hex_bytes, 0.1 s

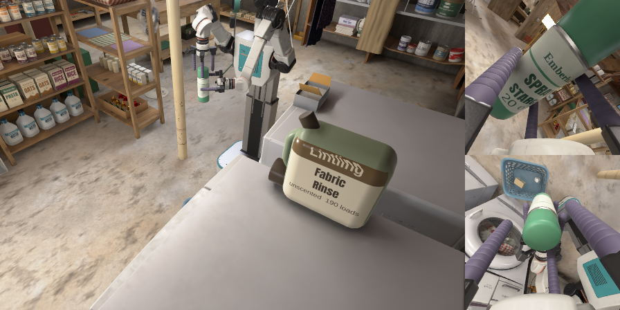R -125 733 1549, 0 100 0, -87 0 50, 100. L -137 823 1561, -99 0 -15, -8 -87 49, 93. Camera 2111, 3 65 76, 100 -5 0

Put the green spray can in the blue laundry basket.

7FB80082980080080022A800800800800800800493
